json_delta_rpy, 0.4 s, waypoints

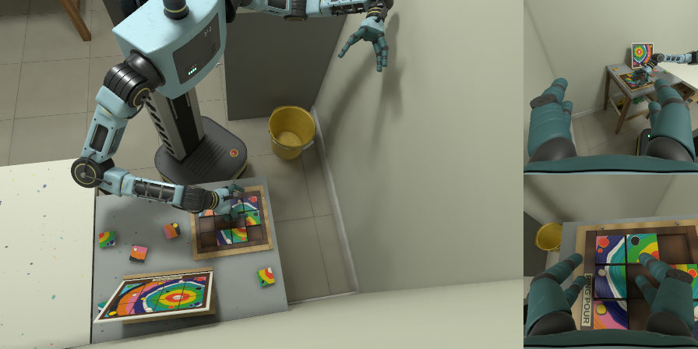R 448 -230 821, 41 49 -77, 71 -70 -8, 74, tips 19 -45 131, 19 45 131, -19 45 131, -19 -45 131. L 522 314 1130, 30 -93 -23, -94 -33 9, 112, tips 19 66 131, 19 -66 131, -19 -66 131, -19 66 131. Base. Camera 652 -490 1939, -17 33 -93, 80 59 6

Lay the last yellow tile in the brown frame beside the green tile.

{"right": {"position": {"x": 35.9, "y": -21.6, "z": 31.3}, "rotation": {"roll": -1.1, "pitch": -0.4, "yaw": -2.2}, "thumb": {"thumb_x": 0.0, "thumb_y": -0.1, "thumb_z": 0.0}, "index": {"index_x": 0.0, "index_y": -0.1, "index_z": -0.2}, "middle": {"middle_x": 0.0, "middle_y": 0.4, "middle_z": 0.0}, "ring": {"ring_x": 0.0, "ring_y": 0.2, "ring_z": 0.0}}, "left": {"position": {"x": -0.1, "y": 0.0, "z": 0.1}, "rotation": {"roll": 0.0, "pitch": -0.1, "yaw": 0.0}}}
